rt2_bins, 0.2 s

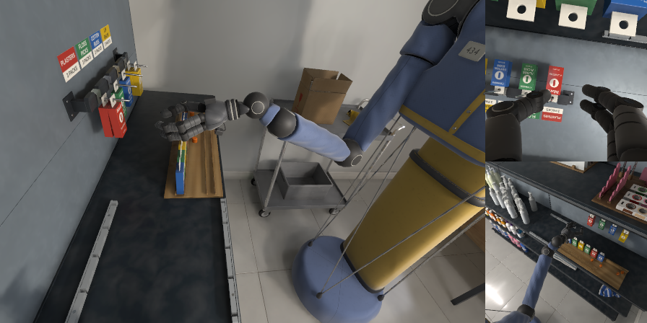R 991 -164 231, 96 -12 -26, 11 99 -8, 54, tips 0 -39 176, 15 38 178, -15 37 178. Base. Camera 974 444 583, -29 -73 -63, -96 25 14

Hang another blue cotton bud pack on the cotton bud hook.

0 100 149 112 126 128 129 164 128 128 128 128 128 128 128 128 128 128 128 128
